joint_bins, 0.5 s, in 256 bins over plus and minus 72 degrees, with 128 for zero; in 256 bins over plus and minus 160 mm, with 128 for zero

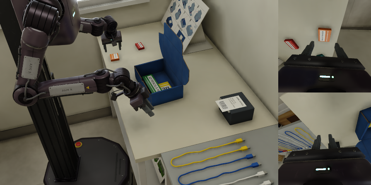R joints -27 8 -7 120 4 -62 7, 411 -206 135, 50 0 -87, 0 100 0, 26. L joints -42 8 8 117 32 -76 67, 205 402 69, -6 32 -95, -99 -17 0, 71. Torso joints 859. Base. Camera 437 -1228 1099, -5 76 -64, 100 0 -8

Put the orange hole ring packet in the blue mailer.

128 128 128 128 128 128 128 61 133 124 128 118 126 134 128 165 128 128 128 128
